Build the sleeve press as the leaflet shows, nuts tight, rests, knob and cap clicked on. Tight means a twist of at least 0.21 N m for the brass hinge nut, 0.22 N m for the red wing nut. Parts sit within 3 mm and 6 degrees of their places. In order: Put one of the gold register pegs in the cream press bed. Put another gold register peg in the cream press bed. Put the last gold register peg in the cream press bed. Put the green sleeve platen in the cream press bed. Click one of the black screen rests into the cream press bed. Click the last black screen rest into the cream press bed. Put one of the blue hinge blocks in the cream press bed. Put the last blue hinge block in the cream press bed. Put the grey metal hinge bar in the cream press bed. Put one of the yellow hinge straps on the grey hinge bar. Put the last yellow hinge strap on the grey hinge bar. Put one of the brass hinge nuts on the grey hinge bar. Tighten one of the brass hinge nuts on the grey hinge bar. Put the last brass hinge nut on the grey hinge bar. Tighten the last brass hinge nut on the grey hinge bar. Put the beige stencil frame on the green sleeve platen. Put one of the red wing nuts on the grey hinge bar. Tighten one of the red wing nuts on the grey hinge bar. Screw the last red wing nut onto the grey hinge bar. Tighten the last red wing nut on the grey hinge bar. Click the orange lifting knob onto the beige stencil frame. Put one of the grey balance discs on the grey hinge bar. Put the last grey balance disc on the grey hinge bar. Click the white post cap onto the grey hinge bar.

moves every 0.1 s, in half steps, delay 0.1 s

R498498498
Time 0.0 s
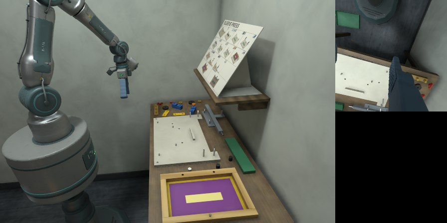C528 R436610515500600500492500600090e389481462

B504503500
B514510500
B527519499
B539527499
B545531499
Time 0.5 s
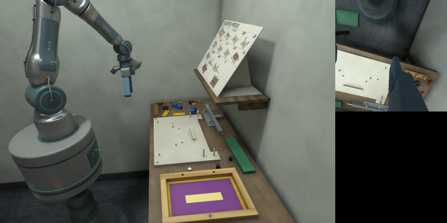C528 R442610520501600500492500600090e394481466

B546532500
B541529499
B532523499
B520513499
hold
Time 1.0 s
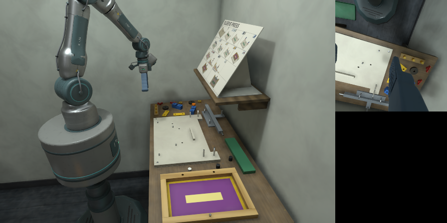C528 R463610537500600500492500600090e414481482

hold
hold
hold
hold
hold
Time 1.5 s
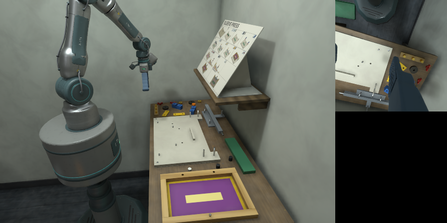C528 R463610537500600500492500600090e416481484

hold
hold
hold
R501494510500486498460
R502490524500470498460
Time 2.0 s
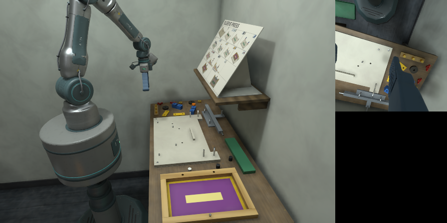C528 R463610537500600500491500600090e416481483

R504484541502450496460
R507480550503436494460
R509476557504428495473
R508474558504426495500
R507474560506428497500
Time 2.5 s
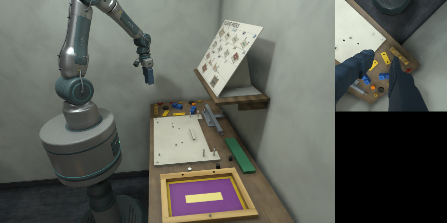C528 R465605551504600503438500578026e416483488

R507474559507428498500
R507474561506426497500
R505476562506426498500
R505476562506428499500
R505476560506428498500
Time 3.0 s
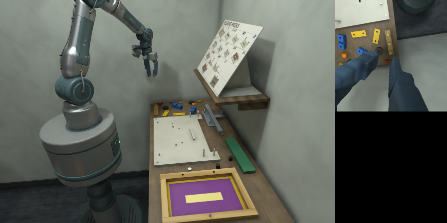C528 R467599567501600510403499524026e419485494

R504476559506428498500
R501478556506432499500
R500482544506444500500
R500486532504458500500
R498490516502478500500
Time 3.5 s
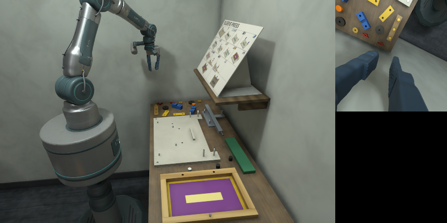C528 R468595579496599513404500473026e422489499

hold
hold
hold
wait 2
R497496495
R497494495
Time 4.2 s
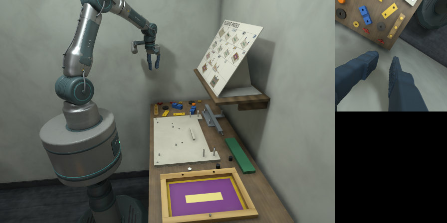C528 R468594581495599513405500468026e422490501

hold
hold
hold
R497500497
R497506497e501510503
R497516497e501522503
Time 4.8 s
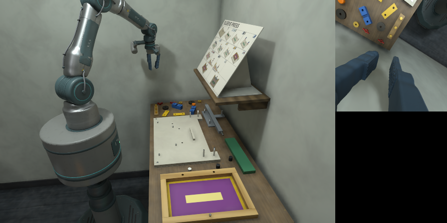C528 R468594581495599513405500468026e422489500

R499528497e501534503
R499536497e501542503
R499546497e503546503
R497550497e504548506
R497548497e503546505
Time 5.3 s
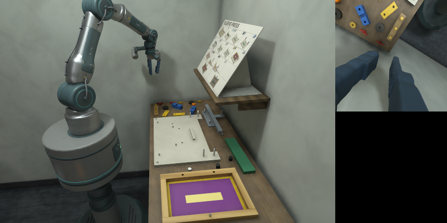C528 R468604581495599513405500468026e422498501

R499542497e503546503
R499540497e501546503
R499540497e501546503
R497540497e501544503
R496540499e501544503
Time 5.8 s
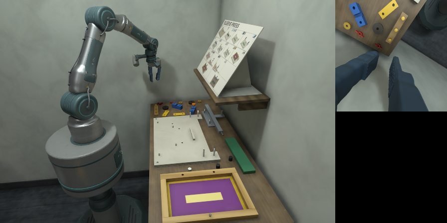C528 R468616581495599513405500468026e423509501

R498538499e501544503
R499540497e501546503
R499538497e502546501
R499540497e502546501
R499540497e501546503
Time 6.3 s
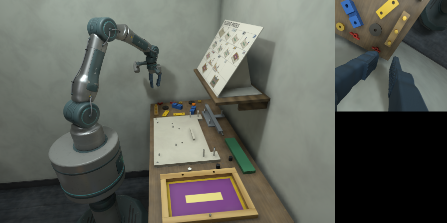C528 R468628581495599513405500468026e423523501

R499542497e501546503
R497542497e501546503
R499542497e501546503
R499540497e501546503
R498540499e501546503
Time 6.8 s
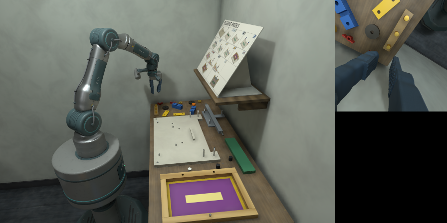C528 R468640581495599513405500468026e423534501

R498540499e501546503
R499542497e501546503
R499538497e500544500
R497530497e499542497
R496518499e499532497
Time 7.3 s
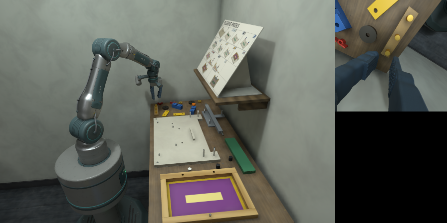C528 R468650581495599513405500468026e422545501

hold
hold
R501498498
hold
hold
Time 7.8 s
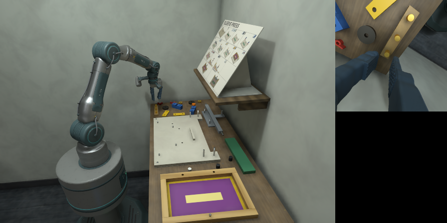C528 R468651581495599513405500468026e422547500

R496518505
R494538511503498499500
R494550511
R495546509
R496542505
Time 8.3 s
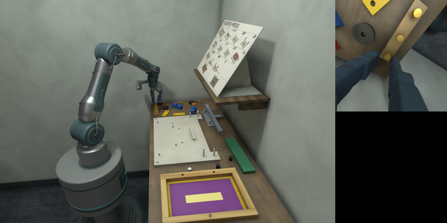C528 R467659583496599514406500467026e424549503

R496536505
R499522502
R502510501
hold
hold
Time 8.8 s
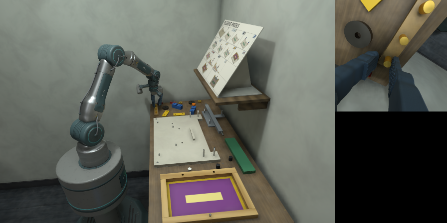C528 R468667584496599514406500467026e426552507

R498496499500500500484
hold
hold
hold
hold
hold
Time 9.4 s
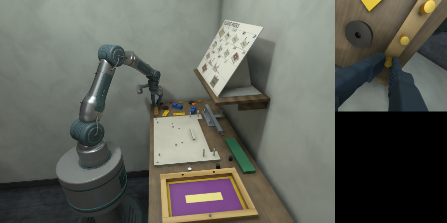C528 R468666584496599514406500467013e426552507

R499480497500502500497
R500464494500504500497
R515456475500512500497
R531462451500522500497
R547472420499532502497
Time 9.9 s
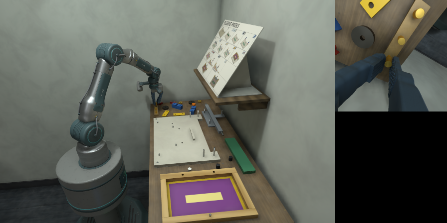C528 R470660581496599514404500473013e425550504

R554480398500534502497
R558488388500534500497
R556492385500532500497
R551498382498530500500
R550502381498526500497
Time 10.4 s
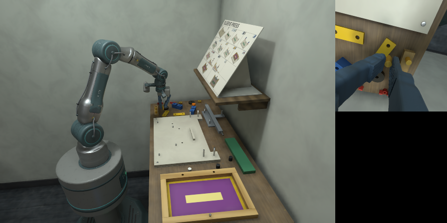C528 R485657552499599515400499504013e426543487

R547506382500522500500
R547508384500516500500
R539506394498512500500
R530508415498508500500
R517512447498504498497
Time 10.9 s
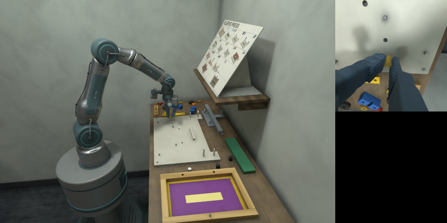C528 R496659526500599516402498518013e427541478

R506516474
R500512492
R498504498500500500497
R498498498500500500497
R498496498500500500497
hold
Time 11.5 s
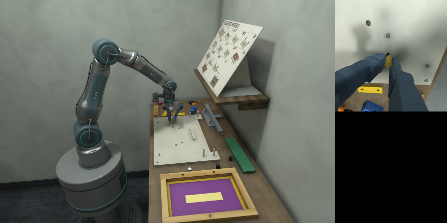C528 R498662521501599515402498519013e429541476

R502500500
R503504497
R502506498
R500508498
R498508499
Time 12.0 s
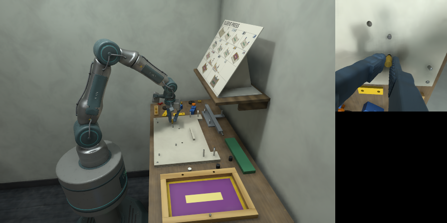C528 R499663521501599515402498519013e430541476

R498508498
R498508499
R498510499
hold
R500500498
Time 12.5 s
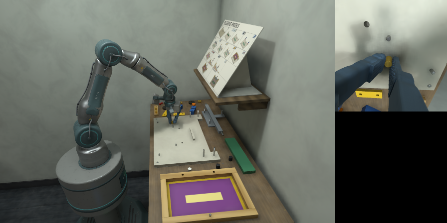C528 R498666521501599515402498519013e432542477

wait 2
R498498498500500500513
hold
R496496499
R496494499
R495478497
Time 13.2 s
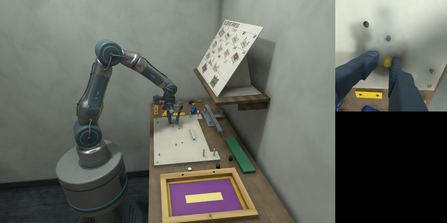C528 R498666521501599515402498519026e431542477

R495464495500498500500
R491462504500490500500
R482474522500480500500
R468486553500464498500
R451492577500450498500
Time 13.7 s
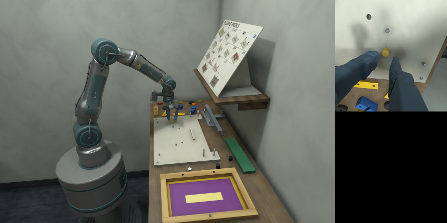C528 R496659524500599515400498509026e428541476

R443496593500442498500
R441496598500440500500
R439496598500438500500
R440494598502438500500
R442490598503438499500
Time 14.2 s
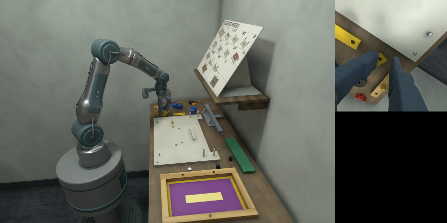C528 R481659549494599512409500458026e426542486

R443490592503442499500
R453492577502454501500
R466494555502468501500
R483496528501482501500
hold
